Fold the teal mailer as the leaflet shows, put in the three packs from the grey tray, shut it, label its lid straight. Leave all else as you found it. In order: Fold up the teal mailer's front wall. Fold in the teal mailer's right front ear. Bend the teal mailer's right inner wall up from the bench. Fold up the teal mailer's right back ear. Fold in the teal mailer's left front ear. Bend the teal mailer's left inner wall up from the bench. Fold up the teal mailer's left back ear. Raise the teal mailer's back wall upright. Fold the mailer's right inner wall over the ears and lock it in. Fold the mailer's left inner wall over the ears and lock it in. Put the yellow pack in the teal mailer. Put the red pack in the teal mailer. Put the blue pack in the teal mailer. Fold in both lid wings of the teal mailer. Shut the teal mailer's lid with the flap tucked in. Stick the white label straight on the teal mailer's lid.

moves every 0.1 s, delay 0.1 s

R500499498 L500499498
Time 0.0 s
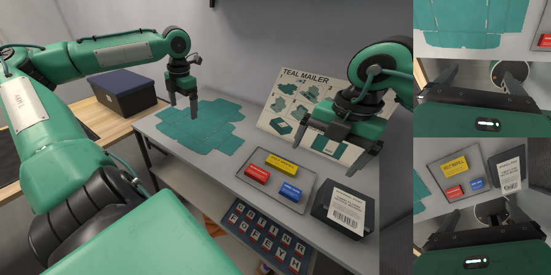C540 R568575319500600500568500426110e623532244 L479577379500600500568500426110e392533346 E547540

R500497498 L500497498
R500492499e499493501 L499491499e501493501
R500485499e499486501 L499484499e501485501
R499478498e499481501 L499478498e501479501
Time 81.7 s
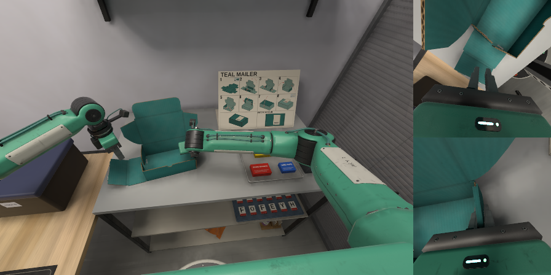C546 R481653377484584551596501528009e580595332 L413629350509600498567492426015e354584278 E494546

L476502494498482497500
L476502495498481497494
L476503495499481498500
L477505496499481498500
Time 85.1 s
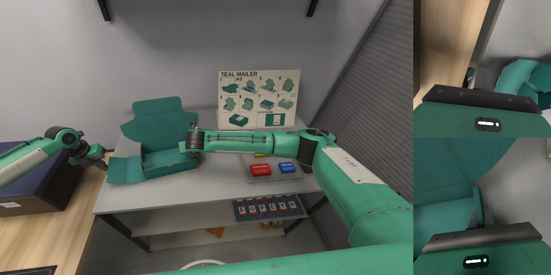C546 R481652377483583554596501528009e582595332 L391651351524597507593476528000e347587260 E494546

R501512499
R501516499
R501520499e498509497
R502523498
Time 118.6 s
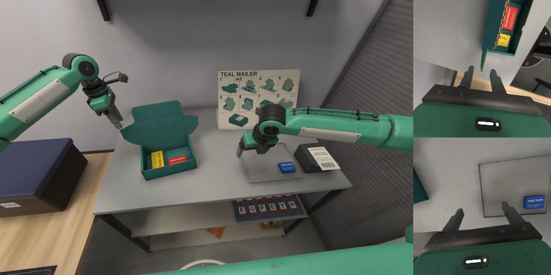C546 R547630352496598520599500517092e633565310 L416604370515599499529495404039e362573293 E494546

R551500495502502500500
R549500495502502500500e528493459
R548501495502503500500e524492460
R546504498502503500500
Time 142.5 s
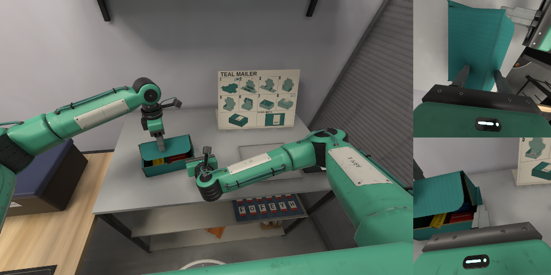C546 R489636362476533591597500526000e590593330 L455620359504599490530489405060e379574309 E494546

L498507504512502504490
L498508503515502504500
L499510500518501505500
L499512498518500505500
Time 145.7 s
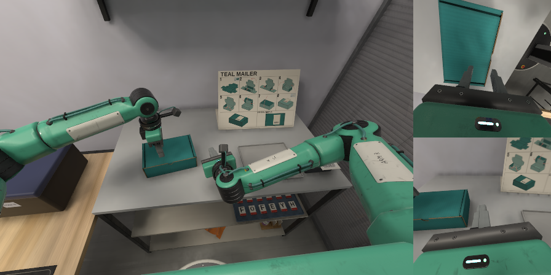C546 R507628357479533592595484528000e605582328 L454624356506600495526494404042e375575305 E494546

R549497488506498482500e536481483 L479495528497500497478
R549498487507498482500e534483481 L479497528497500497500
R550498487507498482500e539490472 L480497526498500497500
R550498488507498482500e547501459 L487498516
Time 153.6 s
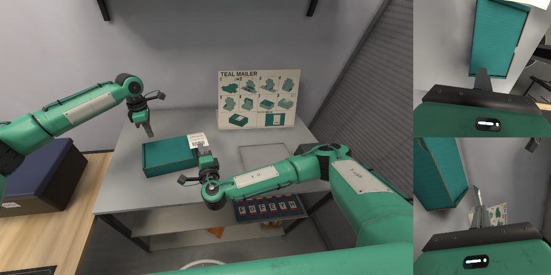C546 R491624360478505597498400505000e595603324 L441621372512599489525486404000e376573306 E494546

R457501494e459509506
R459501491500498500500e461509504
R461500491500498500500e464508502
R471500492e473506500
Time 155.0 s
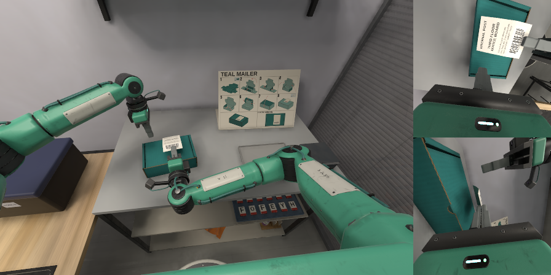C546 R467625356475505597498400505000e570608327 L441621372512599489525486404000e376573306 E494546

R500510498 L516503503
R500521497 L532508507
R501523497 L539512508
R502517499 L536514508
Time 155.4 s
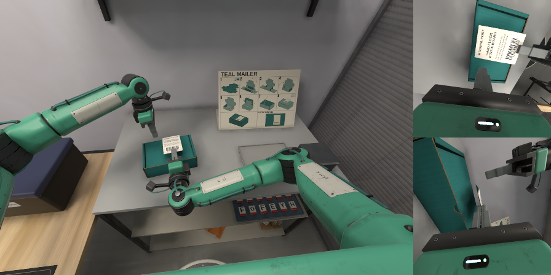C546 R467630356475505597498400505000e570611325 L448623374512599489525486404000e381574309 E494546

R501509499 L528522505
L518528502
R500500499 L509524501
L503515500
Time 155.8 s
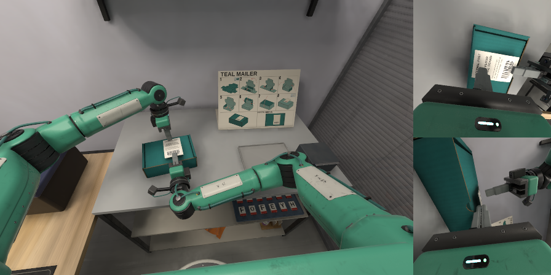C546 R467635356475505597498400505000e569613324 L459633376512599489525486404000e390579314 E494546

L501508499
R500498499500499500512 L500506499
R501496498e500496503
R501494496e500496503
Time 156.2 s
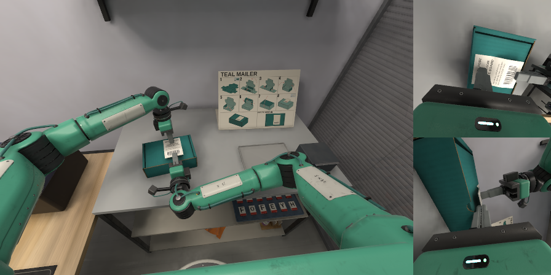C546 R467635356475506597498400505000e569613324 L460636377512599489525487404000e391581314 E494546

R504495487500500500500e501501499
R508496476e503505496 L501505499
R512495471e505505496 L501499498
R515493473e508504497 L502494494
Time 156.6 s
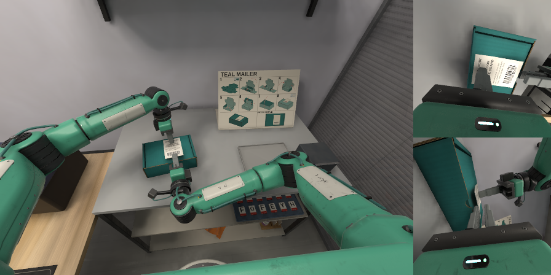C546 R469633351474506597498400505012e570613324 L460636377512599489525487404000e391581314 E494546

R520489478e514500498 L505492481e492496496
R525487482501500500519e519496499 L508494470
R528485487e523493500 L507503475
R529485491500500500530e526492500 L504511486
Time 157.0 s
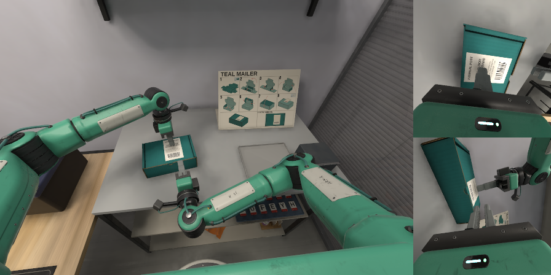C546 R477629341474506596498400505020e576613323 L462634370512599489525487404000e387580312 E494546

R529485494e526491499 L501510496
R527487494e525490499 L501505498
R516492496 L501499497
R506497498 L502493494
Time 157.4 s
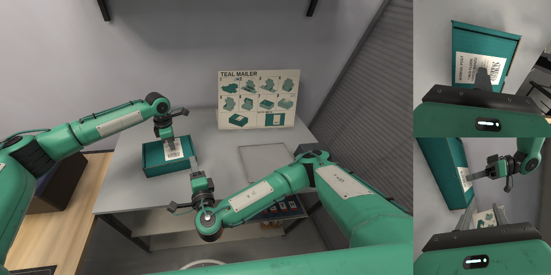C546 R488623338474506596498400506050e587609323 L463637367512599490525487404000e386582312 E494546

L504493482
L507496471
L506505474
L504511487
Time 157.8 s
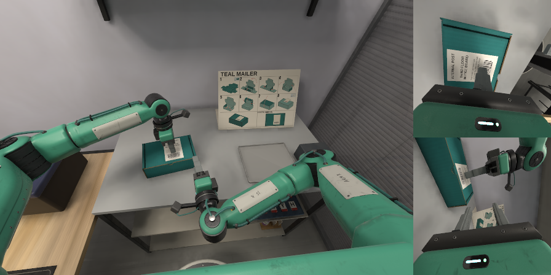C546 R490623337474506596498400506050e588609322 L464635360512599489525487404000e384582310 E494546

L501510496
L501503498
L500489498
L498473498499500500514
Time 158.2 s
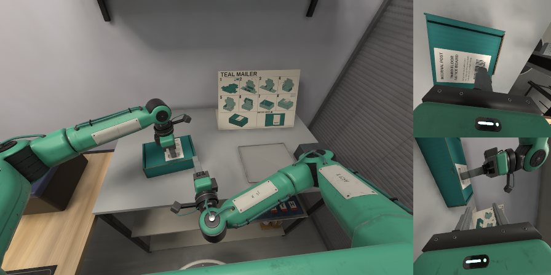C546 R490623338474506596498400506050e588609323 L465637358512599490525487404000e383584309 E494546

L488464499
L478466498500500499529e484480494
L468474497e478483488
L463482497500500500518
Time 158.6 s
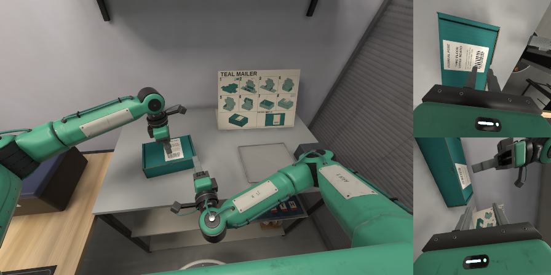C546 R490623337474506596498400506050e588609322 L460625357512599489525486404032e379577308 E494546

L461486497
L463487497
L478491497
L493497498
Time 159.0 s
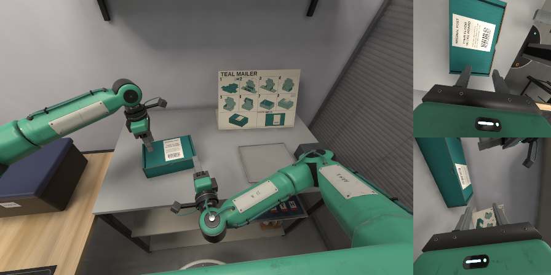C546 R490623338474506596498400506050e588609323 L444618356512599489525486404050e369573300 E494546

hold
hold
hold
hold
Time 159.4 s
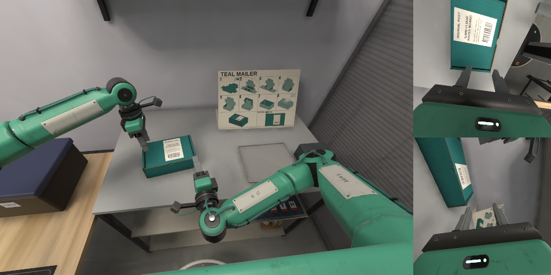C546 R490623338474506596498400506050e588609323 L442618356512599489525486404050e368573299 E494546

R500499499
R500499499
hold
hold
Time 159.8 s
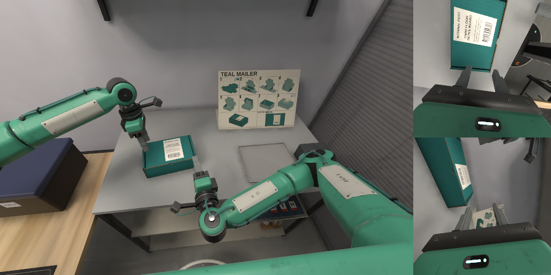C546 R490623338474506596498400506050e588609323 L442618356512599489525486404050e368573299 E494546

hold
hold
hold
hold
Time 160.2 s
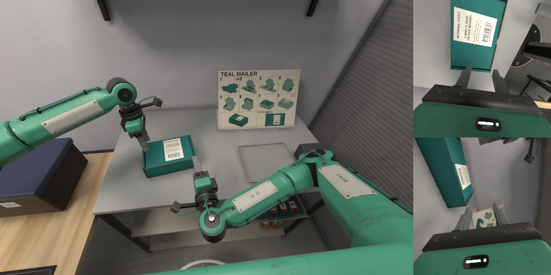C546 R490623338474506596498400506050e588609323 L442618356512599489525486404050e368573299 E494546

done
